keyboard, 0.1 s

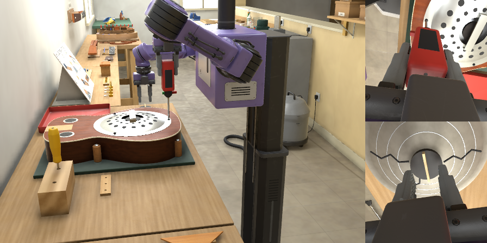R -181 487 1742, 0 100 -1, -99 0 -17, 36. L -59 287 1382, -1 100 0, -98 -1 -19, 46. Base. Camera 552, -1 32 95, 100 2 0

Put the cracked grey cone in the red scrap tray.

R> f5 L> r2 x10
